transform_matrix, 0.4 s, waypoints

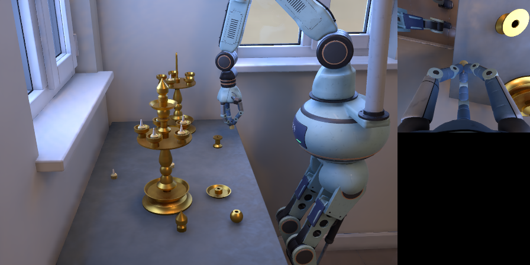R 318 -132 65, -10 0 -100, 94 -34 -9, 2, tips 0 -10 146, 8 4 147, -8 4 147. Base. Camera 525 1345 648, -5 -92 -39, -100 5 -1
matrix: 0.337 0.936 -0.097 0.318 0.941 -0.339 0.003 -0.132 -0.030 -0.092 -0.995 0.065; gripper: 0.002; thumb: 0.000 -0.010 0.146; index: 0.008 0.004 0.147; middle: -0.008 0.004 0.147
base: 0.000 0.000 0.000

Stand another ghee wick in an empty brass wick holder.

matrix: 0.211 0.973 -0.093 0.355 0.977 -0.214 -0.014 -0.163 -0.034 -0.088 -0.996 0.154; gripper: 0.000; thumb: 0.000 -0.006 0.145; index: 0.002 0.001 0.144; middle: -0.002 0.001 0.144
